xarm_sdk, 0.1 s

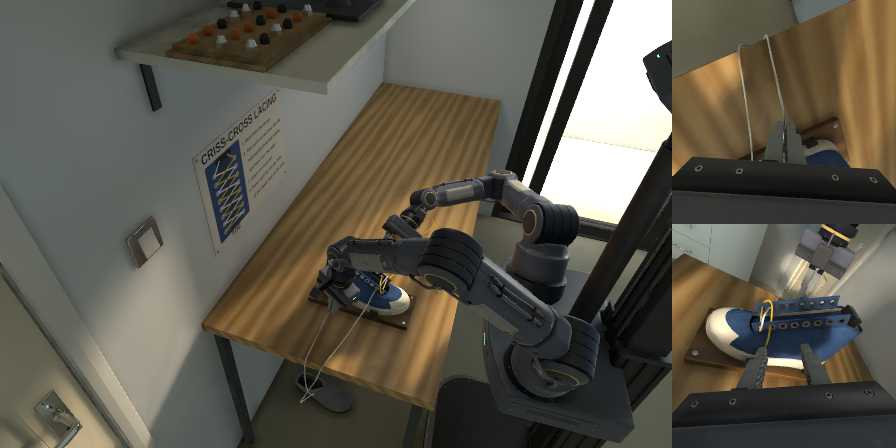R 482 -119 120, 34 84 -41, 83 -7 55, 42. L 579 93 105, 15 -5 -99, 84 -52 15, 3. Base. Camera 363 818 1047, 21 -73 -65, -96 -28 0
right.set_servo_cartesian([481.5, -119.0, 120.5, 126.8, -46.2, 129.4])
right.set_gripper_position(327)
left.set_servo_cartesian([578.7, 92.9, 104.7, 171.4, -2.1, 58.6])
left.set_gripper_position(21)
base.move(0.0, 0.0, 0.0)

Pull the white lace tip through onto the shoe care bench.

right.set_servo_cartesian([481.7, -119.2, 120.4, 126.8, -46.1, 129.3])
left.set_servo_cartesian([541.8, 81.4, 125.2, 167.6, -1.8, 67.4])
left.set_gripper_position(25)
base.move(0.0, -0.1, 0.0)
